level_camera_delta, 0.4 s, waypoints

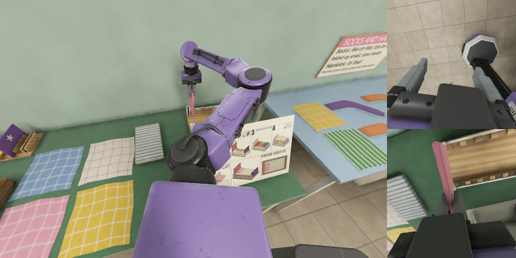R -10 448 660, 0 100 -1, 99 0 15, 12. L -252 335 -533, 0 100 0, 7 0 100, 94. Base. Head -86 48. Camera 688, 0 74 67, 100 0 0

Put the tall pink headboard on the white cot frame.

R493536502501496500488 L500500499 B500500500
